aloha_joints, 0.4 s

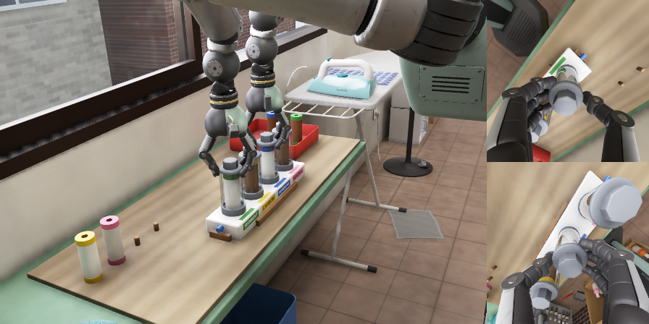R joints 106 15 -116 103 -65 10 -41, 490 -44 982, 0 0 -100, -79 -61 0, 47, tips 0 -30 144, 23 26 145, 0 35 147, -23 26 146. L joints 110 27 -122 110 -63 9 28, 490 136 983, 0 0 -100, 78 62 0, 48, tips 0 30 144, 23 -26 145, 0 -35 146, -23 -27 146. Torso joints 807. Base. Camera -43 979 1424, 47 -79 -39, -87 -49 -6
[1.915, 0.478, -2.124, 1.919, -1.102, 0.155, 0.493, 0.38, 0.000, 0.030, 0.144, 0.023, -0.026, 0.145, 0.000, -0.035, 0.146, -0.023, -0.027, 0.146, 1.851, 0.258, -2.028, 1.793, -1.135, 0.180, -0.716, 0.38, 0.000, -0.030, 0.144, 0.023, 0.026, 0.145, 0.000, 0.035, 0.147, -0.023, 0.026, 0.146, 0.807, 0.000, 0.000, 0.000]

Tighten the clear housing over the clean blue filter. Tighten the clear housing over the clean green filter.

[1.983, 0.432, -2.215, 1.935, -1.016, 0.181, -0.304, 0.26, 0.000, -0.003, 0.130, 0.023, -0.011, 0.141, 0.000, -0.008, 0.140, -0.023, -0.010, 0.141, 1.779, 0.292, -1.932, 1.786, -1.230, 0.125, 0.093, 0.26, 0.000, 0.004, 0.129, 0.023, 0.010, 0.141, 0.000, 0.008, 0.140, -0.023, 0.010, 0.142, 0.807, 0.000, 0.000, 0.000]
